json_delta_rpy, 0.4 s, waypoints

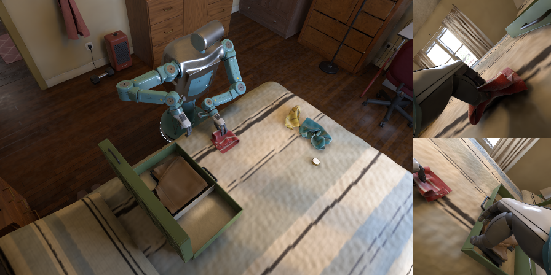R 468 -369 196, -7 0 -100, 100 2 -7, 42, tips 15 18 124, 21 75 126, 4 75 125. L 542 -106 45, 47 1 -88, -88 -2 -47, 5, tips 16 -35 124, 22 -54 126, 3 -55 126. Base. Camera 1247 -972 1409, -43 44 -79, 64 76 7

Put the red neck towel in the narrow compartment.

{"right": {"position": {"x": 0.0, "y": 0.0, "z": -0.2}, "grip": 0.44, "thumb": {"thumb_x": 0.0, "thumb_y": -0.7, "thumb_z": -0.1}, "index": {"index_x": 0.0, "index_y": -0.1, "index_z": 0.0}, "middle": {"middle_x": 0.0, "middle_y": 0.1, "middle_z": 0.0}}, "left": {"position": {"x": 45.8, "y": 28.6, "z": 138.8}, "rotation": {"roll": -0.2, "pitch": 2.5, "yaw": -7.2}, "grip": 0.00, "thumb": {"thumb_x": 0.9, "thumb_y": -18.0, "thumb_z": -6.6}, "index": {"index_x": -2.7, "index_y": 13.7, "index_z": -5.6}, "middle": {"middle_x": 1.3, "middle_y": 7.5, "middle_z": -4.1}}, "base": {"forward": 0.0, "left": -0.1, "turn_left": 0.0}}
